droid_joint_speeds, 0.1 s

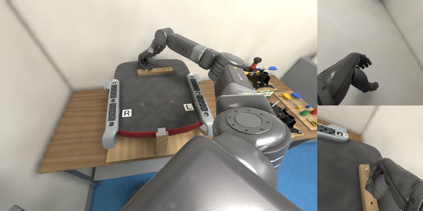R joints 67 62 -58 73 85 -61 -14, 565 -435 278, 0 0 -100, 94 33 0, 0, tips 18 35 106, 19 55 108, 7 44 66, -10 40 59, -21 40 53. L joints -15 27 -1 131 -61 -23 96, 447 277 352, 95 -8 -29, -30 -23 -93, 60, tips 15 -9 124, 21 -84 125, 4 -84 125, -13 -85 121, -28 -87 109. Torso joints 361. Base. Head -43 50. Camera 49 -54 709, 47 -44 -77, -68 -73 0

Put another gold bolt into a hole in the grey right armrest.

[0.15, 0.02, 0.06, 0.02, 0.00, -0.20, 0.03, 1.00, 0.000, 0.000, 0.000, 0.000, 0.000, 0.000, 0.000, 0.000, 0.000, 0.000, 0.000, 0.000, 0.000, 0.000, 0.000, 0.00, 0.00, 0.00, 0.00, 0.00, 0.00, 0.00, 0.37, 0.000, 0.000, 0.000, 0.000, 0.000, 0.000, 0.000, 0.000, 0.000, 0.000, 0.000, 0.000, 0.000, 0.000, 0.000, 0.000, 0.000, 0.000, 0.00, 0.00, 0.00]
